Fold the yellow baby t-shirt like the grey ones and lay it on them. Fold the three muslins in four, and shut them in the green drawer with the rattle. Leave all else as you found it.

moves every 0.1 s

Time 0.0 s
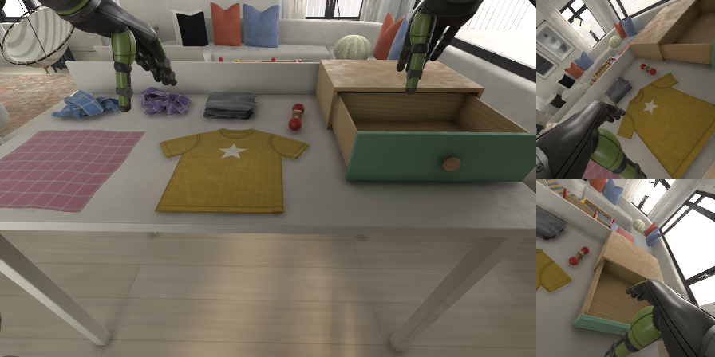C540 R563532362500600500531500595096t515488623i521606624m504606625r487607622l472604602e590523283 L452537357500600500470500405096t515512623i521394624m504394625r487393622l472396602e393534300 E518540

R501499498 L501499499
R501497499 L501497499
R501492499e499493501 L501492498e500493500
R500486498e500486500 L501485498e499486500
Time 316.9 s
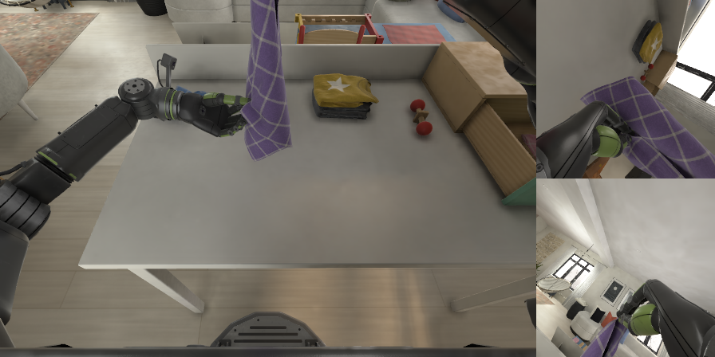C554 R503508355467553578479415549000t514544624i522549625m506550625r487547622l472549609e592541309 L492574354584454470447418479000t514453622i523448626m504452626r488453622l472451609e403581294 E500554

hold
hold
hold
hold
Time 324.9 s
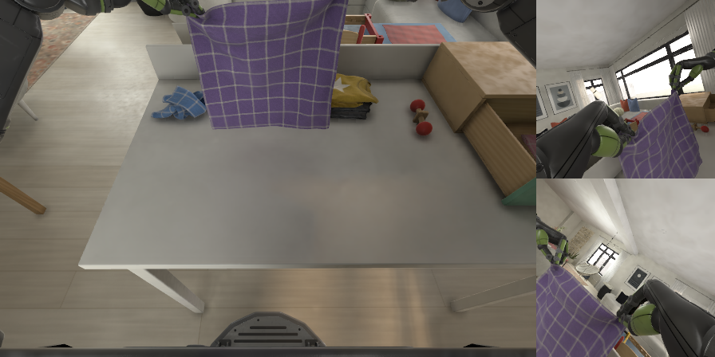C554 R535536380462573558461431561000t514544624i522549625m506550625r487547622l472549609e614550292 L469545380567570523460560431000t513452622i523448626m504451627r488453622l472451609e396564295 E500554

R503507504498498498500 L500490502512500512500
R503508504497498498500 L500492502512501511500
R502506503498498498500 L501494501510501509500
R501504501499499499500 L501495501508500507500
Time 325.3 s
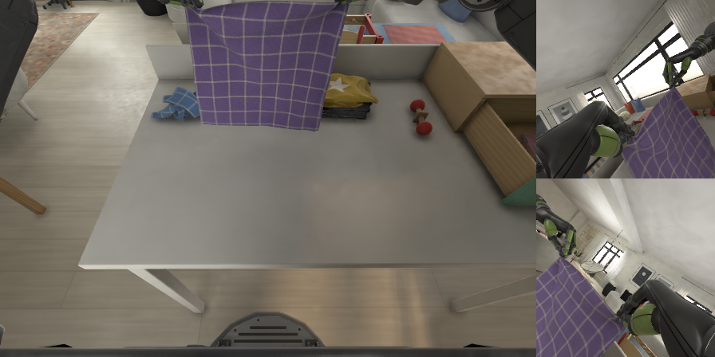C554 R536540382463576553457435563000t514544624i522549625m506550625r487547622l472549609e614550293 L468542382554576536448564443000t513452622i523448626m504450627r488453622l472451609e397561297 E500554

R500501500499499499500
R500500499 Lm502516490
R500499498500500500500
hold
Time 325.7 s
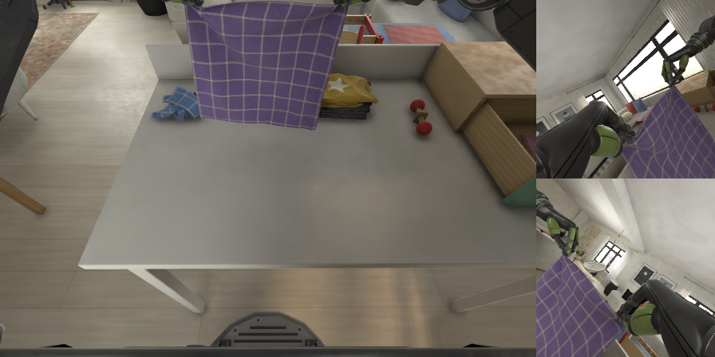C554 R536541383463577552456436563000t514544624i522549625m506550625r487547622l472549609e614550293 L468541383552576539446564446000t513452622i523448626m503450627r488453622l472451609e397561297 E500554

hold
hold
hold
hold
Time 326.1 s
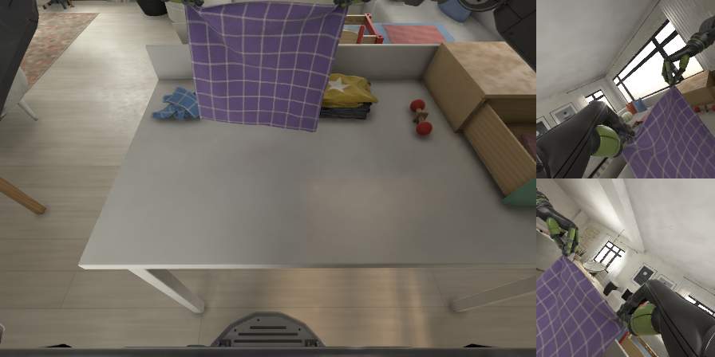C554 R536541382463577553456436563000t514544624i522549625m506550625r487547622l472549609e614550293 L468541383552576539446564446000t513452622i523448626m503450627r488453622l472451609e397561297 E500554

hold
R499499499 L499498498
hold
hold
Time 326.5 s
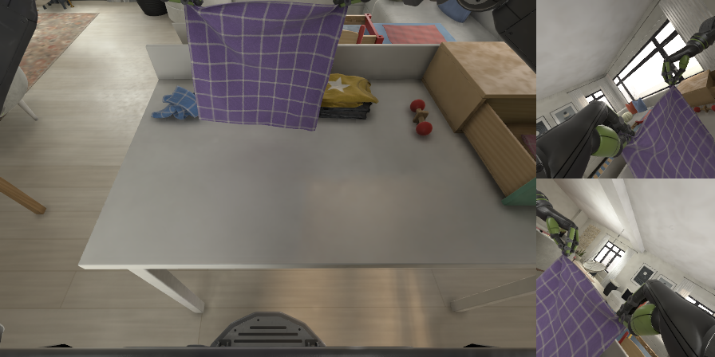C554 R536541383463577553456436563000t514544624i522549625m506550625r487547622l472549609e614550293 L468541383552576539446564445000t513452622i523448626m503450627r488453622l472451609e397561297 E500554

hold
hold
hold
hold
R500503505500496500500 L499503505501500501500
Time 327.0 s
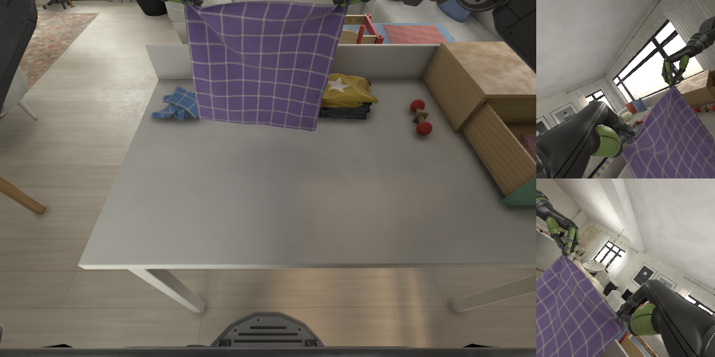C554 R536541383463577552456436562000t514544624i522549625m506550625r487547622l472549609e614550293 L468541383552576539446564446000t513452622i523448626m503450627r488453622l472451609e397561297 E500554

R501509511500493500500 L498508510501499502500
R501516510499492499500 L499515509501498503500
R501521503498492498500 L499520503500498504500
R501524492497495497500 L500523492498499504500
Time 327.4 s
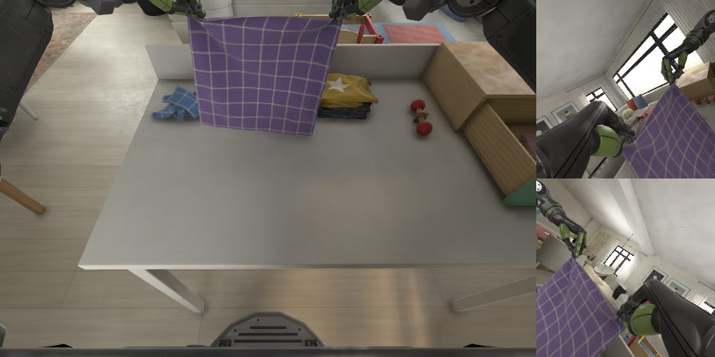C554 R536550386458579546448438559000t514544624i522549625m506550625r487547622l472549609e612553294 L468549386547578540445562444000t513452622i523448626m503450627r488453622l472451609e398563297 E500554

R500525484496498496500e508504492 L500524483497500505500e489505489
R500524480496500496500 L500524479496501505500
R500522480496499496500 L499523480496501505500
R500523480496499496500 L500523481496501504500
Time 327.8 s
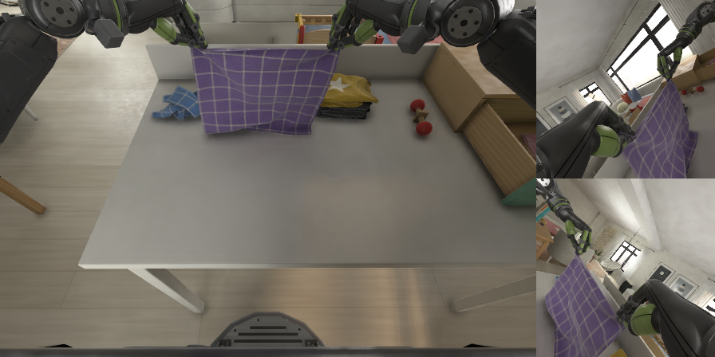C554 R536560378463583540443445561000t514544624i522549625m506550625r487547622l472549609e616555291 L467559378542583535440555442000t513452622i523448626m503450627r488453622l472451609e393565293 E500554

R500522480496499496500 L501522480495501504500
R500522479495499495500 L500522479495501505500
R500520478495499495500 L500521478496501505500
R500520477496499496500 L500521477496501505500
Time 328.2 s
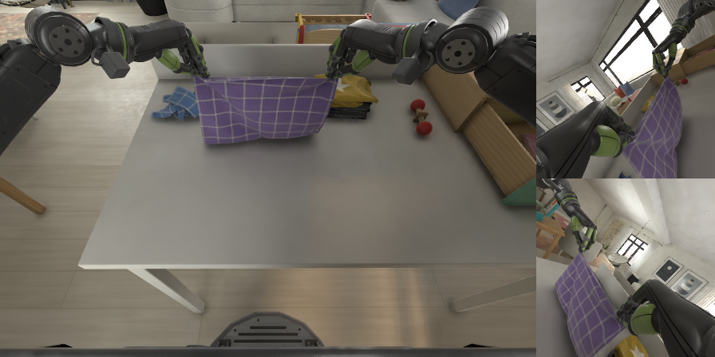C554 R536570369468588535440453564000t514544624i522549625m506550625r487547622l472549609e619556286 L468570369537588529436547439000t513451622i523448626m503450627r488453622l472451609e389567288 E500554

R500521477496498496500 L500520477496501505500
R500521477495498496500 L500520477496501504500
R500520477495499495500 L500520477496501504500
R500520477495499495500 L500520476495502505500
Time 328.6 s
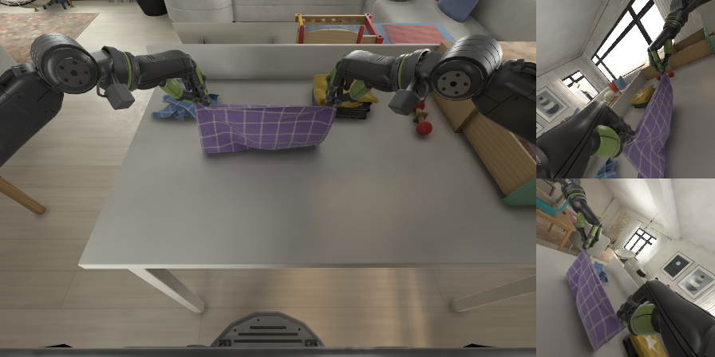C554 R536579360472592529436460566000t514544624i522549625m506551625r487547622l472549609e622558282 L468578360532591524433540438000t513451622i523448626m503450627r488453622l472451609e386568283 E500554

R500520477496499495500 L500520476495502505500
R500520477496499496500 L500520477496501505500
R500520477495499496500e505498493 L500520477496501505500
R500520477495499495500e504500494 L500520477496501505500
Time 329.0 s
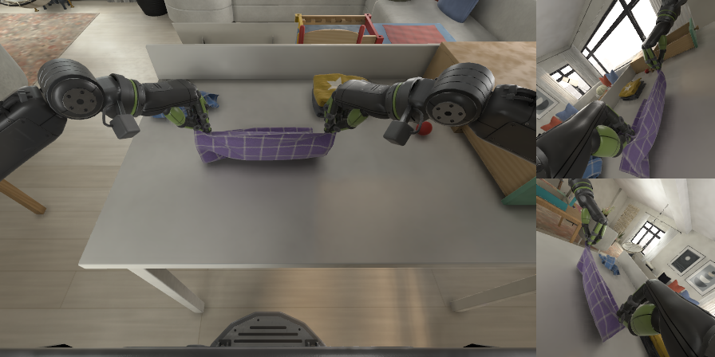C554 R536589349478595521433470567000t514544624i522549625m506551625r487547622l472549609e624558279 L468589349525595517429530437000t513451622i523448626m503450627r488453622l472451609e383569279 E500554

R500520477496498495500e503503494 L500520477496502504500
R500521477496498496500e503503494 L500520477496502504500
R500521477496498496500 L500520477496502505500e495499493
R500520478496498496500 L500521477496502505500
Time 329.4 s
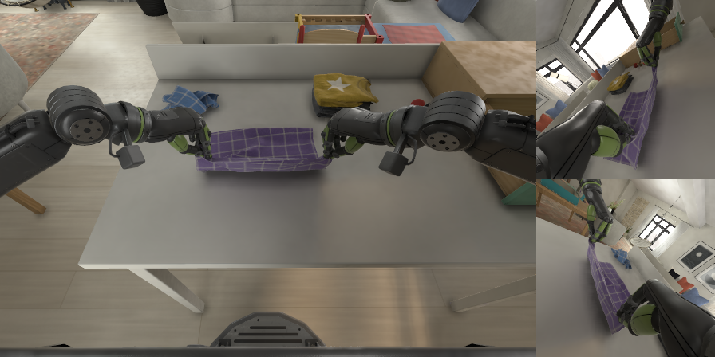C554 R536598339484597515429478567000t514544624i522550625m506551625r487547622l472549609e625559276 L468598339520597511425522437000t513451622i523448626m503450627r488453622l472451609e381569275 E500554

R500520477496498495500 L499519477497502505500
R501520477496498495500 L499520477496501505500
R501520477496498495500 L500520477496501505500
R501520477496499495500 L500520476496502505500
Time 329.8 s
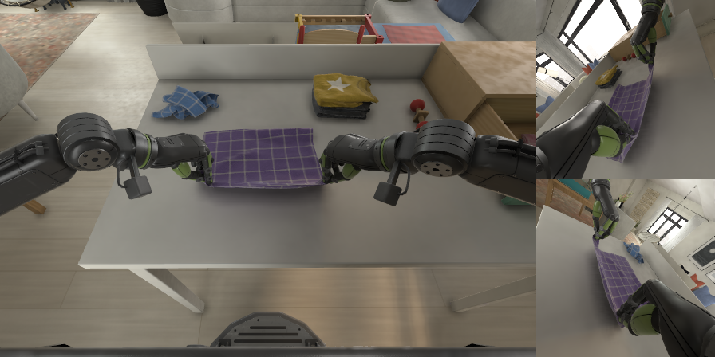C554 R536608329490599509426487566000t514544624i522550626m506551626r487547622l472549609e626561274 L468607329514599505423514438000t513451621i523448626m503450627r488453622l472451609e379570272 E500554

R500520477496499496500 L499520476496502505500
R500520476496498496500 L499520476496502505500
R501520476497498495500 L500520476497502505500
R501519476497498495500 L500519477497502504500
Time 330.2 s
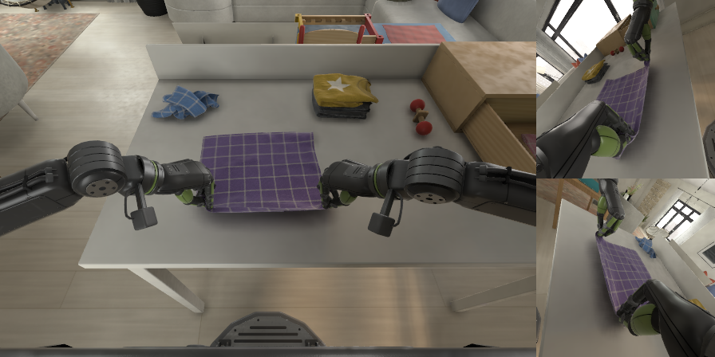C554 R536615320495600504424493565000t514544624i522550626m506551626r487547622l472549609e627564273 L468615320508600500421506439000t513451621i523448626m503450627r488453622l472451609e379572269 E500554

R500519477497497496500 L499519477497503504500
R500515481497498497500 L499515481498503504500
R501511486498498498500 L499511486498501503500
R501506492499499498500 L499505492
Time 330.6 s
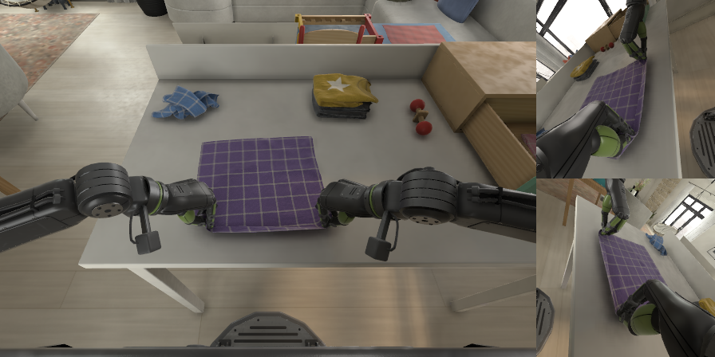C554 R536622312499600500422499563000t515546623i522551626m506551626r487547622l472549609e627566271 L468621312504600496419501441000t513451621i523448626m503450627r488453622l472451609e378573267 E500554

hold
L499500500500501501500
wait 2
L498499500
Rt507538476i496474486 Lt508467478m502516491
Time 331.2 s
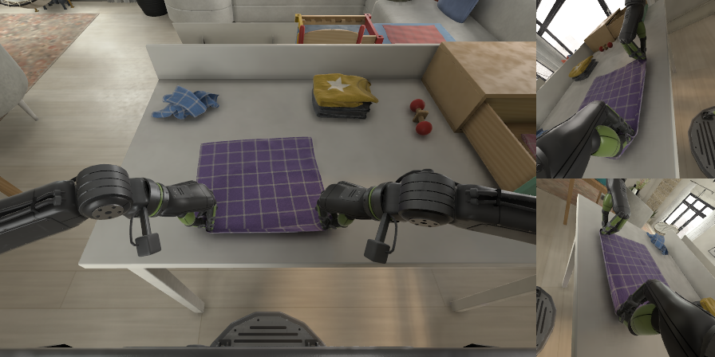C554 R536623312500600500422500563000t515546623i522551626m506551626r487547622l472549609e626567272 L468622311503600496419500442000t513451621i523448626m503450627r488453622l472451609e378574267 E500554

R500500500t504523487i497485493m498495496r499508501l498507501 L500499500t505480488i497517492m501505495r499492501l498493501
R499500500t501495499i500508500m498513500r499521502l497519502 L501500500500499501500t502510501i499493500m500483501r499480501l497483502
R499500500500498500500t500471502i498524501m498528501r499528501l500525501 L501500500500500501500t502532504i500478500m500478499r500472500l500471500
R500499500501497500500t500465502i496528500m499524500r500519499l501520499 L500500500500502500500t505539505i502474499m500479499r500480499
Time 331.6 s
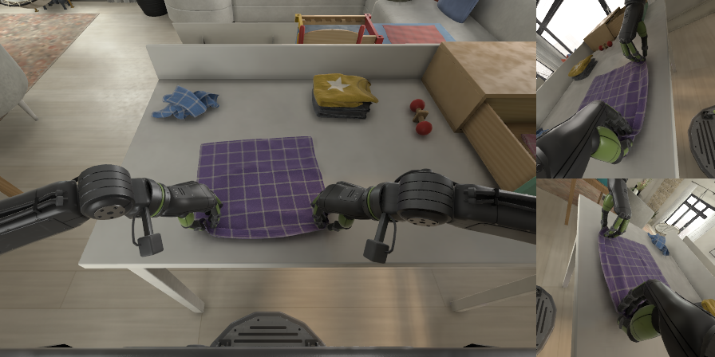C554 R536623312500600500421500562023t515531624i523565627m504571627r486571623l470571611e626567272 L468622312502600496419499442021t514469624i521434627m503432627r487430623l470427611e379574267 E500554

R501499499501497500500i498522499m500516499r502509498 L499499499t503529501i501479498m501485497r501490499
R503499497500497500500t500490500i498509499m500505499r501507499l502508498 L497499496500502500500t501511499i500491499m501492499r501493499l502494499
R506499494500497500500m500501500 L494499493500503500500t500501499i500498500
R509499491500497500500t500501500 L491499492500503500500
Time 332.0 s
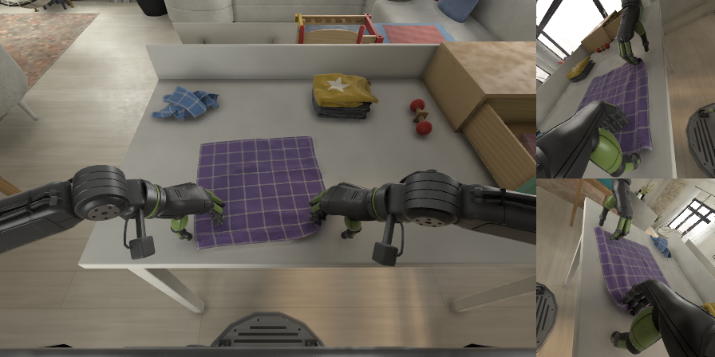C554 R537623311500600500419500559052t515513625i521580625m504580626r487579622l472581609e627566270 L467622310503600496417500444052t516487624i521420625m504421625r488421621l472418609e377573265 E500554

R512499489500497500500 L488498490i500501500
R513499489500497500500 L487498489500502500500
R514500489500497500500 L486499489500502500500
R514499489500497500500 L485500489500502500500
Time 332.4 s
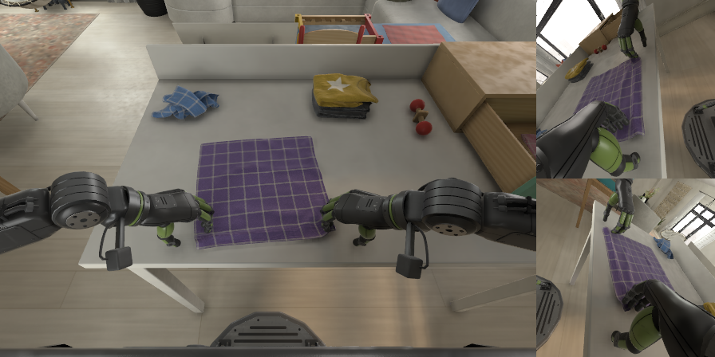C554 R543623306500600500416500554051t515514624i521580625m504579626r487580622l473582609e631562263 L461622306502600496415500447051t515486624i521421625m504421625r488420621l473418609e374567259 E500554

R514498491500497500500 L485499491500503500500
R514497493500497500500 L487496493500503500500
R512492496500497500500 L489491496500502500500
R510485499500497500500 L491485499500502500500
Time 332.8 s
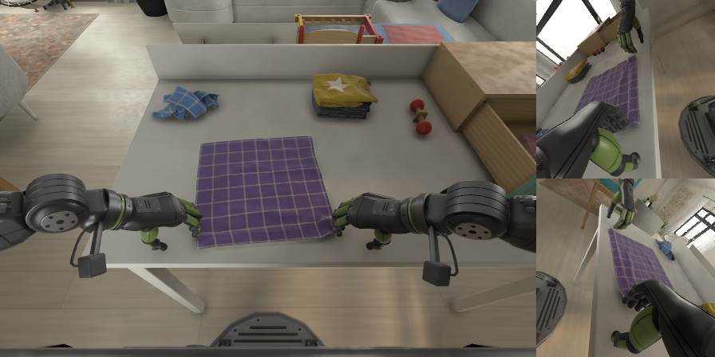C554 R549621303500600501414499551051t515514624i521580625m504579626r487580622l473582609e634557256 L455620303502600496413500451051t515486624i521421625m504421625r488420621l473418609e371561254 E500554

R506476504500497500500 L494477504500502500500
R501469509500497499500 L499469508500502500500
R493463513499497499500 L507463513500502500500
R488463515499497500500 L512463516500503501500
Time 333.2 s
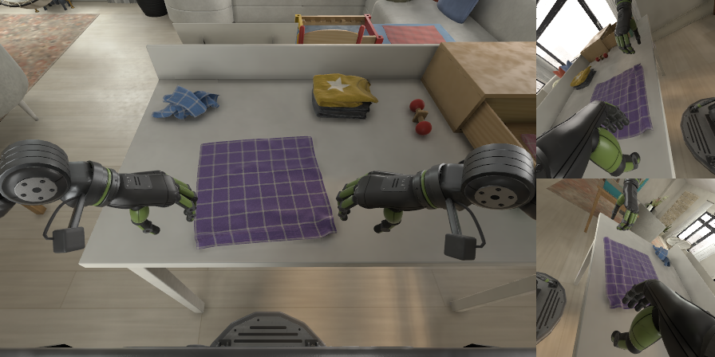C554 R548607308500600500412500547051t515514624i521580625m504579626r487580622l473582609e634555258 L456606308502600496411500454051t515486624i521421625m504421625r488420621l473418609e371559256 E500554

R491476510 L509477511
Re498497506 L503492503
hold
R500499498 L500499498
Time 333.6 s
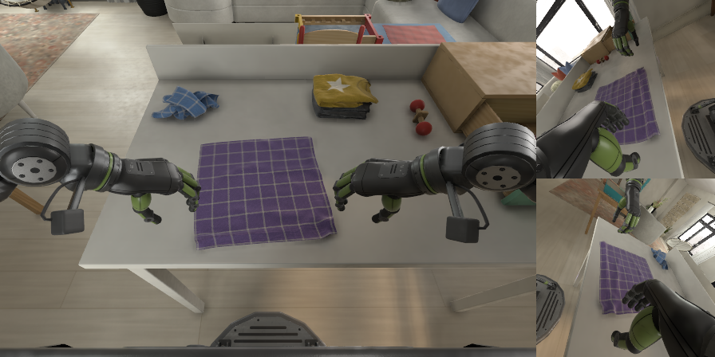C554 R546603309500600500411500546051t515514624i521580625m504579626r487580622l473582609e633554261 L458602309501600496411499455051t515486624i521421625m504421625r488420621l473418609e372560260 E500554

R499499499 L501499501
R493500500500498500500 L503498510
R487500500500496500500 L506498520500502500500
R479500499500494500500 L510497532501503500500e514512530
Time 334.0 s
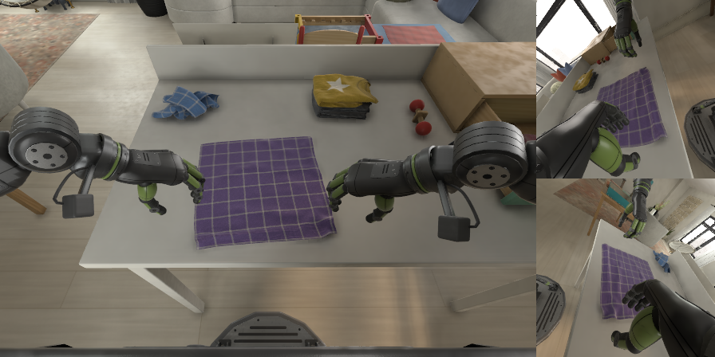C554 R542603309500600500409500542051t515514624i521580625m504579626r487580622l473582609e632555265 L460602315501600496410499456051t515486624i521421625m504421625r488420621l473418609e374563265 E500554

R473499499501492500500 L513497540501504500500e519511537
R471499499501491500500 L515497543501504500500
R472499499500491500500 L517498542501504500500
R473499498500491500500e484505528 L518498540502504500500
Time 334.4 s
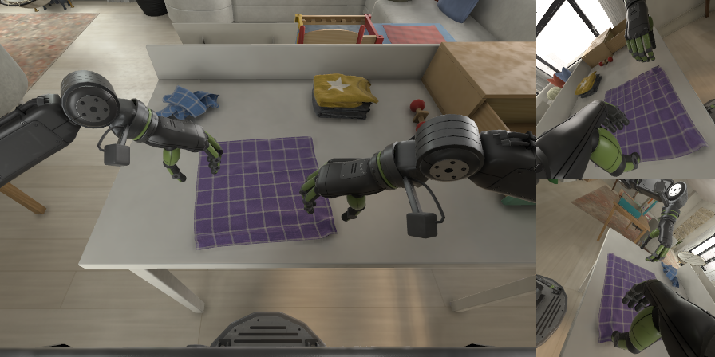C554 R532603309500600500405500531051t515514624i521580625m504579626r487580622l473582609e625559277 L465601332501600496408500461051t515486624i521421625m504421625r488420621l473418609e384568280 E500554

R473499497500491501500e481504527 L519498538502504500500
R474500498500491501500e481504525 L520499536502504500500
R475501498500492500500 L520501535502505500500
R475504498501492500500 L521505535502505500500
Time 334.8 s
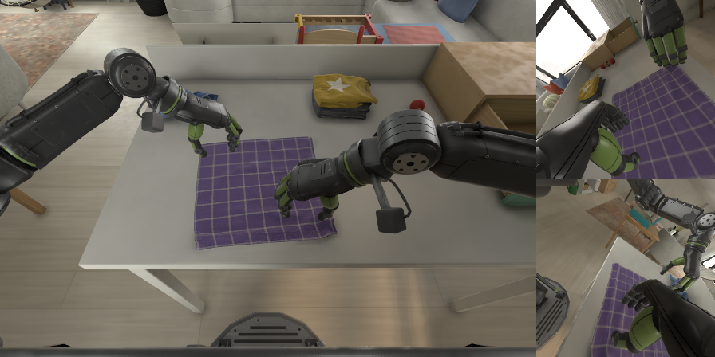C554 R519604308500600500401500517051t515514624i521580625m504579626r487580622l473582609e617560288 L475602350501600498405501469051t515486624i521421625m504421625r488420621l473418609e396570294 E500554

R475509498501492500500 L523510534501506500500
R476513499500492500500 L524514533501506500500
R477516499500492500500 L525518532502506500500
R477519498500492501500 L526522531502506500500
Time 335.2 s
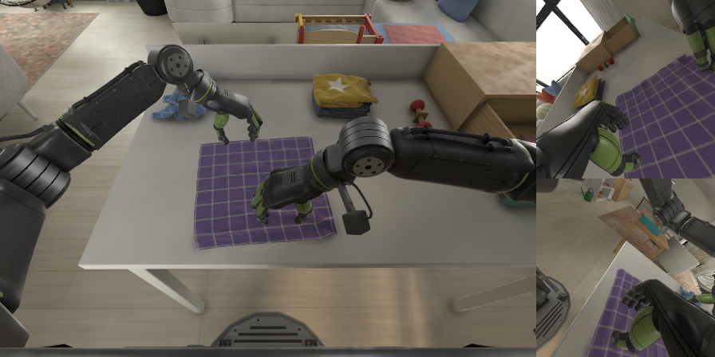C554 R508611308501600500400501505051t515514624i521580625m504579626r487580622l473582609e607565296 L486609365501600499403501478051t515486624i521421625m504421625r488420621l473418609e412572304 E500554

R478520498500493501500 L526523528502506500500
R483517498500494500500 L522520522501504500500
R488512498501496500500 L516514515501503500500
R494506498501498500500 L508507507
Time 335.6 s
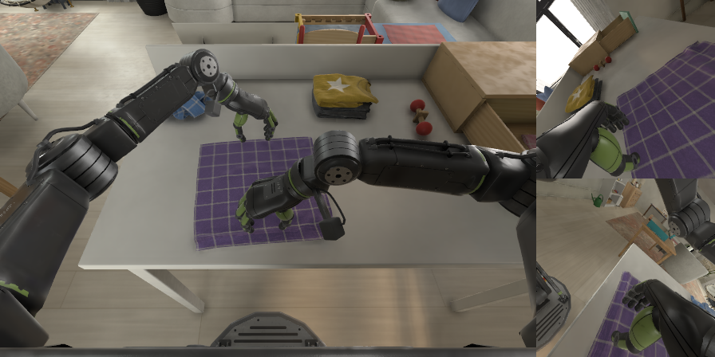C554 R502618308500600500400500497051t515514624i521580625m504579626r487580622l473582609e600570300 L494617373501600499401501484051t515486624i521421625m504421625r488420621l473418609e428573310 E500554

hold
R499499499 L500499499
hold
hold
hold
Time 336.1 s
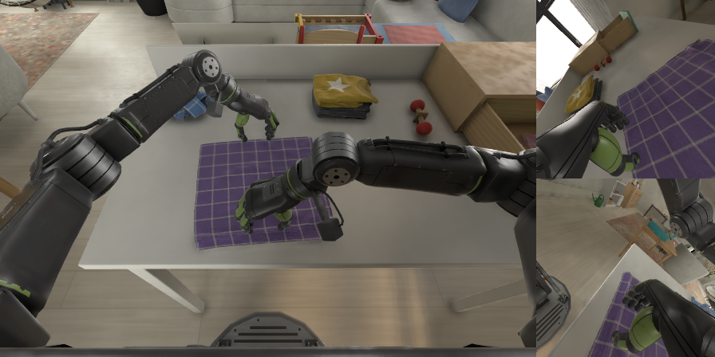C554 R502618308500600501400501497051t515514624i521580625m504579626r487580622l473582609e599571300 L495617374501600500401501484051t515486624i521421625m504421625r488420621l473418609e429573310 E500554

hold
R500502499 L499501499
R502515498 L498514502
R503526497 L498526504
R502522497 L500521503
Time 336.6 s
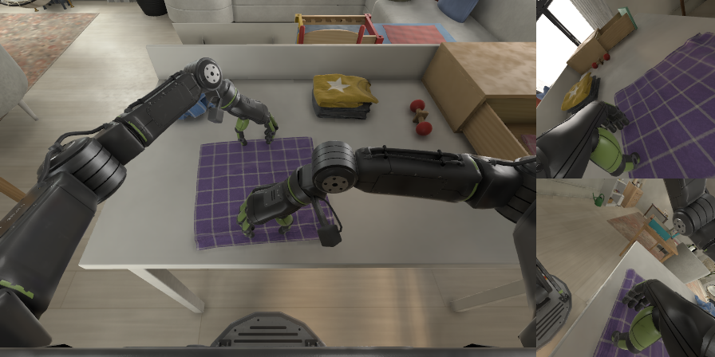C554 R502624308501600500400501497051t515514624i521580625m504579626r487580622l473582609e600574299 L494624375501600499401501484051t515486624i521421625m504421625r488420621l473418609e432575310 E500554

R501510498 L500509501
R501505499 L499505499
R501504499
Rm500501500 Lt499499501m500498500
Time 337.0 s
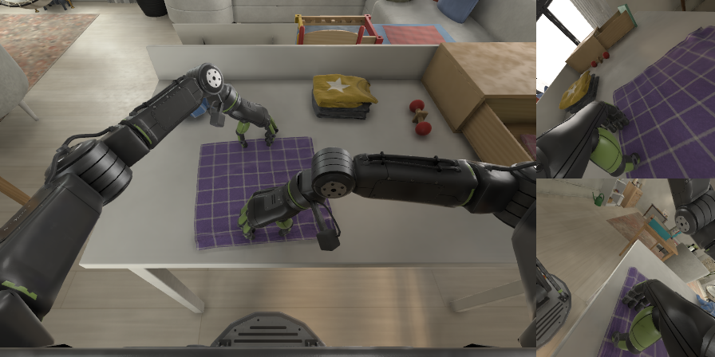C554 R502626308500600501400500497051t515514624i521579625m504579626r487580622l473582609e600575299 L495625376502600500401502484051t515487624i521421625m504422625r488420621l473418609e433576311 E500554

R501503500i501500500 Lt499498501
Rt501501500 L498504499m500498501
R500503499
hold
hold
Lt498498500m499499500
L499504499
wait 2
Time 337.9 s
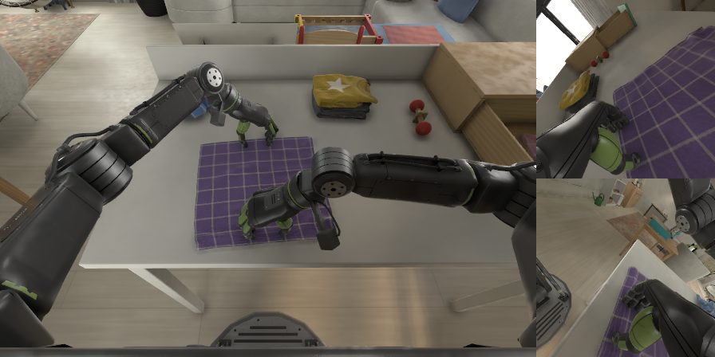C554 R502626308500600501400500497051t515514624i521580625m504579625r487580622l473582609e600575299 L495625376501600500401501484051t515486625i521421625m503420625r488420621l473418609e433576311 E500554

L499503499
R501502499 Lm500500501
hold
Ri500499500m500500499
L498503498t498498499m500499500
Rt500501501
Rm500500501 Lm501500500
hold
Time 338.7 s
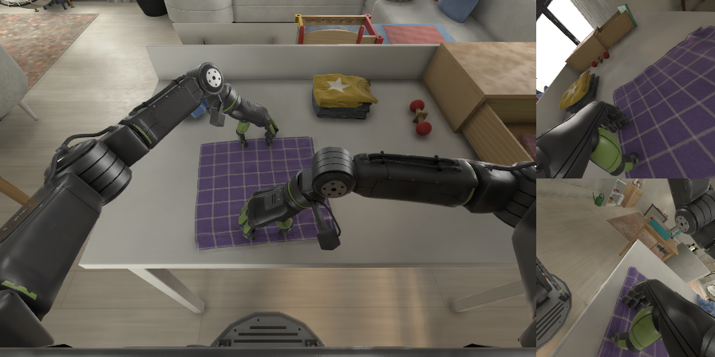C554 R502626308501600501400501497050t515515625i521579625m504580625r487580622l473582609e600575299 L495625376501600500401501484050t514485624i521421625m504420625r488420621l473418609e433576310 E500554

R500503499t500506500i500495500m500496501r500495500l500494500 Lt500494500i500505500m500504500r500505500l500504500
Rt500505500m500495500 L499503499t501495500m500505500
Ri500495500m500495500r500495500l500494500 Li500505500r500505500l500504500
Rt500506500i500495500m500494500r500494500l500494500 Li500505500m500505500r500505500l500504500
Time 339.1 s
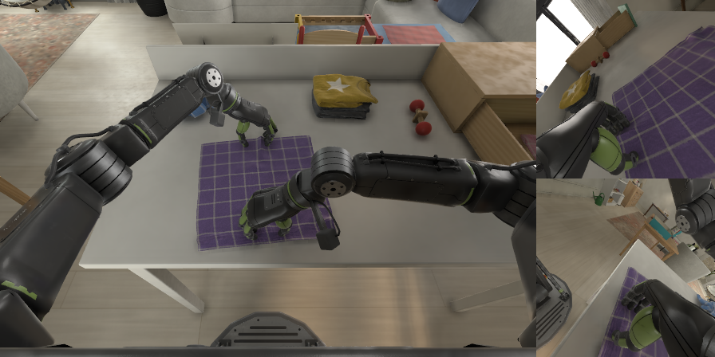C554 R502626308501600501400501497044t515516625i521574625m504574625r487575622l473575609e600575299 L494625376501600500401501484043t514483624i521425625m504425625r488425621l473422609e433576311 E500554

R500502499i500495500m500495500r500494500l500494500 L499504498m500504500r500505500l500504500
Rt500506499i500495500m500494500r500494500l500495500 Lt501496500i500505500m500504500r500504500l500504500
Rt500507499i500495500m500494500r500494500l500495500 Li500505500m500504500r500504500l500504500
R500503499t500507500i500495500m500494500r500494500l500495500 Lt501495500i500505500m500504500r500504500l500505500
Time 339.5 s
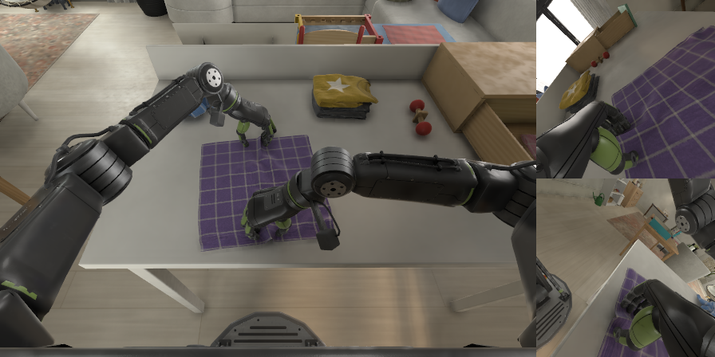C554 R502626308500600501400500497032t515521624i521569625m504567626r487567622l472568609e600575299 L495625376501600500401501484037t514483624i521430625m504430625r488431621l473428609e433576310 E500554

Ri500495500m500494500r500494500l500495500 L499503498500500501500t501500500i500505500m500504500r500504500l500505500
Rt500505500i500495500m500494500r500494500l500495500 Li500505500m500504500r500504500l500505500
Rt500507500i500495500m500494500r500494500l500495500 Li500505500m500504500r500504500l500505500
Rt500507500i500495500m500494500r500494500l500495500 L498504498i500505500m500504500r500504500l500505500
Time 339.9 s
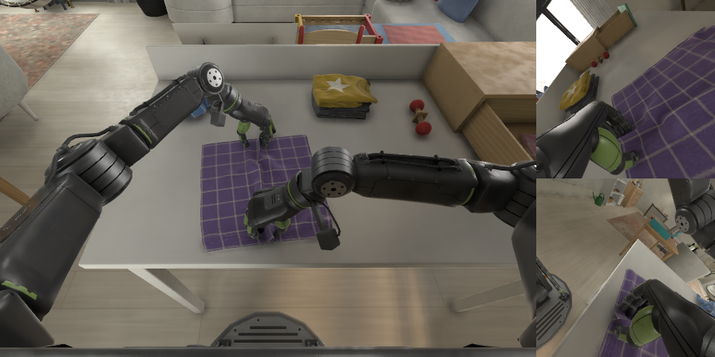C554 R502626308501600501400501497021t515525625i521563626m504559626r487559622l472561609e599575299 L495625376501600500401501484032t515483624i521435625m504435625r488436621l472434609e433576310 E500554

R500502499t500508500i500495500m500494500r500494500l500495500 Li500505500m500504500r500504500l500505500
Rt501509500i500494500m500494500r500494500l500495500 Li500505500m500504500r500504500l500505500
Rt501509499i500494500m500494499r500494499l500495500 Li500505500m500504500r500504500l500506500
Rt501509499i500494500m500494499r500494499l500495500 Li500505500m500504500r500504500l500506500
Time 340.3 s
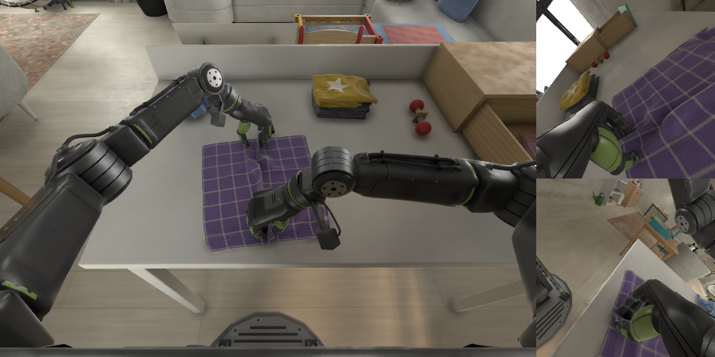C554 R502625308501600501400501497008t515532625i521557626m504553626r487552622l472556609e600574299 L495625376502600500401502484028t515483624i521440626m504440625r488441621l472440609e433576310 E500554

Rt500509499i500494500m500494500r500495500l501495500 Li500506500m500504500r500504500l500506500
Ri500494499l501495500 Li500506500m500504500r500504500l500506500
R500503499t500507500i500493499 Li500506499m500504500r500505500l500506500
Rt501512496i499492497m501496497 Li500506499m500505500r500505500l501505500
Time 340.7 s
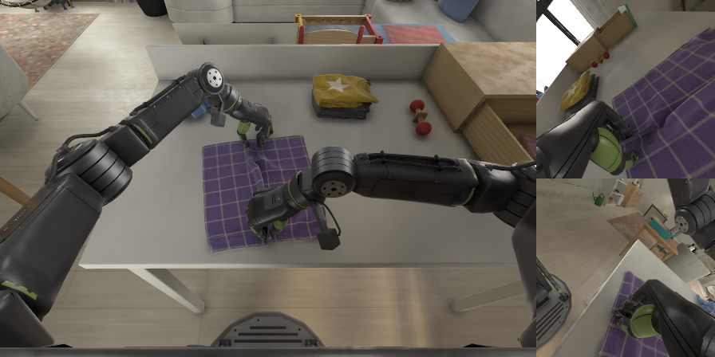C554 R502625308500600501400500497000t515537626i522553626m504549627r487547622l473549609e600575299 L495625376501600500401501484021t515482624i521448625m504445625r488447622l472449610e433576310 E500554

Rt503530487i498482493m501491495 Li500505499m500505500r500505500
R500503499t506544475i497474487m502486492 L497504499m500504500r500505500
Rt507548471i498473486m502485491 Li500503499m500504500
Lm500504501
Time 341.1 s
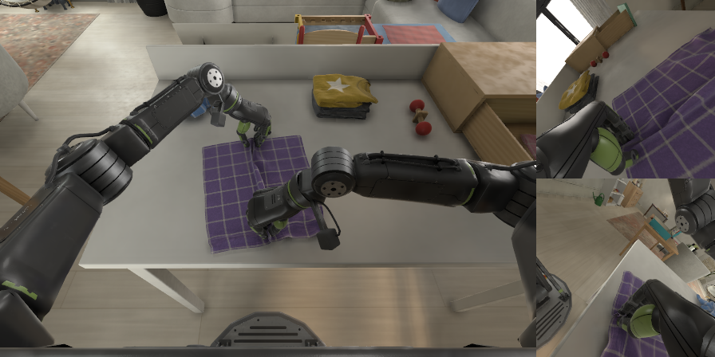C554 R502626308500600501400500497000t515538625i520551626m502548626r487547622l473549609e600575299 L495625376501600500401501484015t515481624i521452624m504451624r488452622l473451610e433576311 E500554

Rm503486492 Lt501479497i499506498m500502499
Lt503462488i498514493m501505496
R500503498 Lt505451479i497521489m501509494
Li497521488m501510495
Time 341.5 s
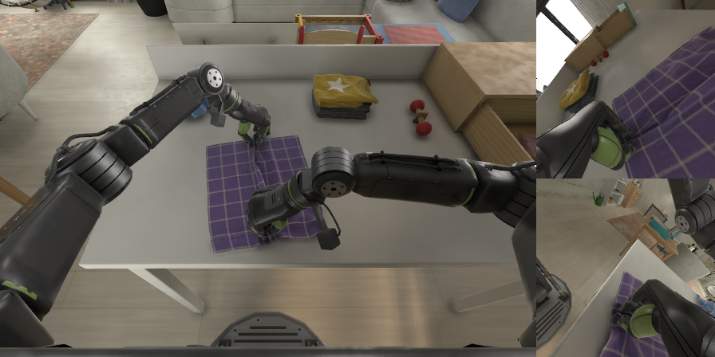C554 R502626308500600501400500497000t516539625i522552626m504547625r487547622l473549609e600575299 L494625376500600500401500484000t516469623i521455624m504454623r488453622l473451610e433576310 E500554

hold
Lt505458479m501511495
L499504498t505458478
Lt505458478
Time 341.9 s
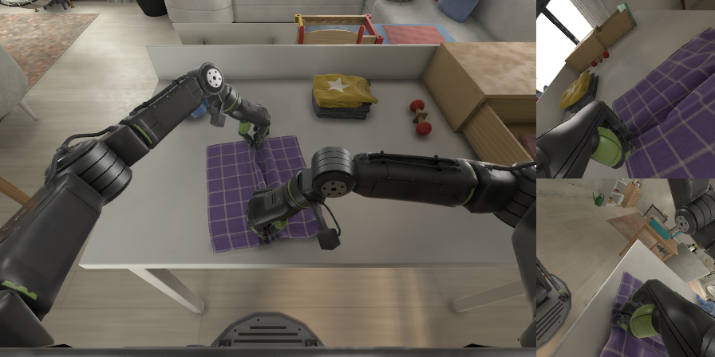C554 R502626308500600501400500497000t516539625i522552626m504547625r487547622l473549609e600575299 L494625376501600500401501484000t516468623i521454624m505455624r488453622l473451610e433576310 E500554

L499504498t505458478m501510494
hold
hold
L499503499
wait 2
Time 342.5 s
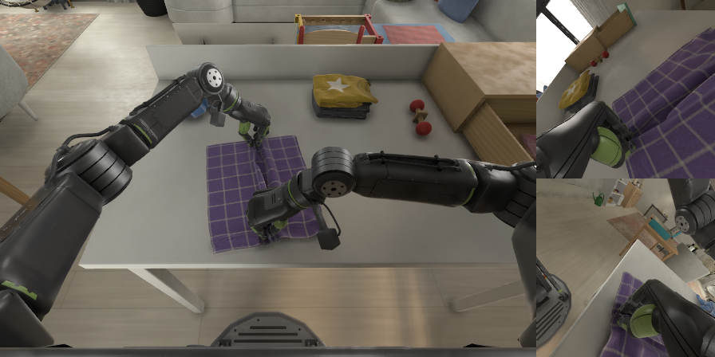C554 R502626308500600501400500497000t516539625i522552626m504547625r487547622l473549609e600575299 L494625376501600500401501484000t517468623i521454624m504455624r488453622l473451610e433576310 E500554

hold
hold
L499504498
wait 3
L499503499
hold
hold
R500498498 L499498498
R500492498 L499491498
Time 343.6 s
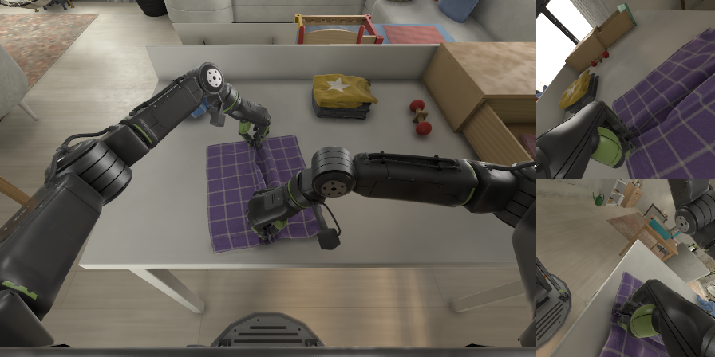C554 R502625308500600501400500497000t516539625i522552626m504547625r487547622l473549609e600574299 L494625376500600500401500484000t517467623i521453624m504455624r488453622l473451610e433576310 E500554

R499483498 L498482499t505458477
R498476498 L498475498
R496474498500501500500 L497472498
R494475498 L496473499
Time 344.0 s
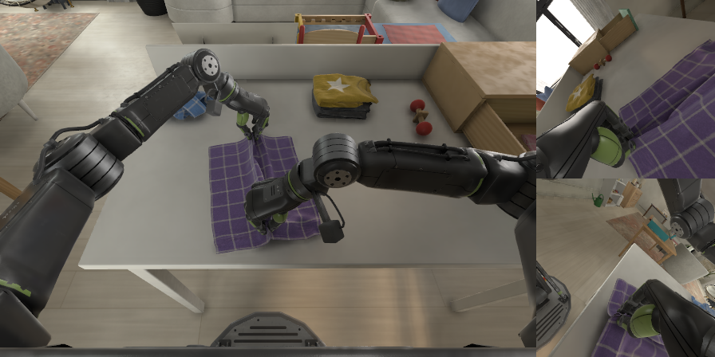C554 R502617307500600501400500497000t516539625i522552626m504547625r487547622l473549609e599571300 L494616375500600500401500484000t517467623i521453625m504455624r488453622l473451610e430573311 E500554

R492475498499502500500 L495475499
R490476499499502500500 L494475499
R488476499500502500500 L493476499
R487476499500502500500 L493476499500499500500
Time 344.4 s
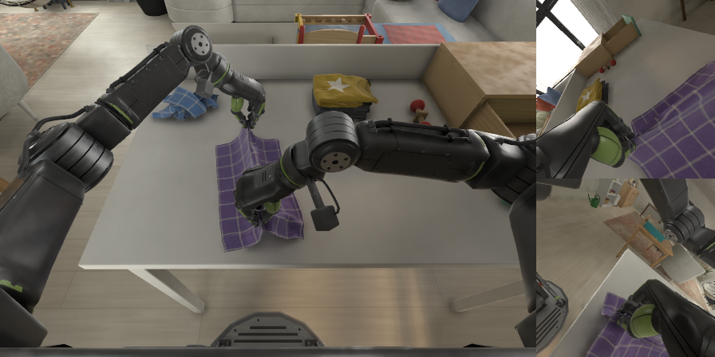C554 R498608307500600500400500499000t516539625i522552626m504547625r487547622l473549609e595566304 L491607375501600500401501484000t517467623i521453625m504455624r488453622l473451610e428568311 E500554

R487476499499503500500 L493476499
R486477499 L492476499
R487478499500501500500 L492477499
R487477499 L492478499
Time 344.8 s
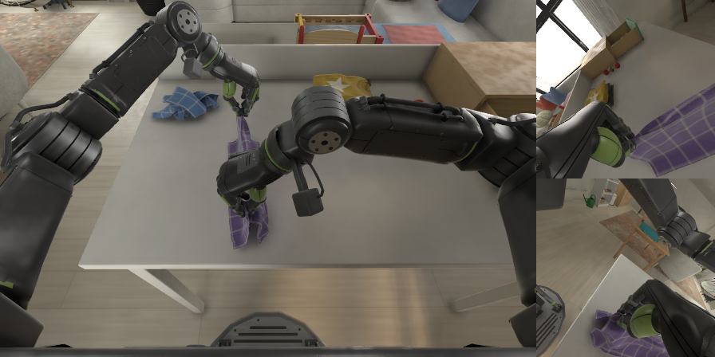C554 R492597307500600499400500503000t516539625i522552626m504547625r487547622l473549609e590561308 L488596376501600500401501483000t517467623i521453625m504455624r488453622l473451610e426564312 E500554

R486478499 L491478499
R485479498 L490479498e495486502
R485479498e484485508 L490479498i496524486
R485480499 L490480499
